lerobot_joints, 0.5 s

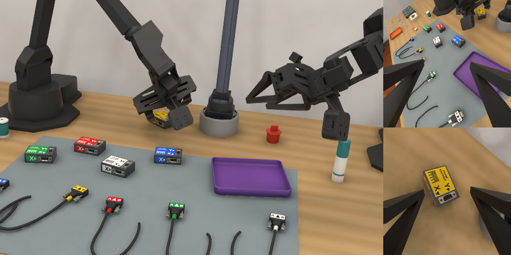R joints 75 17 116 39 70 15, 27 -133 38, -63 -7 -77, -50 80 34, 66. L joints 33 6 102 58 67 55, 325 108 202, -25 -77 -58, -76 53 -37, 66. Camera 1203 120 522, -91 -14 -40, -18 98 6
{"right_j1.pos": 74.6, "right_j2.pos": 16.6, "right_j3.pos": 115.8, "right_j4.pos": 39.2, "right_j5.pos": 69.9, "right_j6.pos": 15.2, "right_grip.pos": 100, "left_j1.pos": 32.9, "left_j2.pos": 6.4, "left_j3.pos": 102.3, "left_j4.pos": 58.3, "left_j5.pos": 67.4, "left_j6.pos": 55.1, "left_grip.pos": 100}

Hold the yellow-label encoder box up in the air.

{"right_j1.pos": 74.7, "right_j2.pos": 18.3, "right_j3.pos": 117.6, "right_j4.pos": 41.4, "right_j5.pos": 66.7, "right_j6.pos": 12.5, "right_grip.pos": 58, "left_j1.pos": 32.9, "left_j2.pos": 6.4, "left_j3.pos": 102.3, "left_j4.pos": 58.3, "left_j5.pos": 67.4, "left_j6.pos": 55.1, "left_grip.pos": 100}
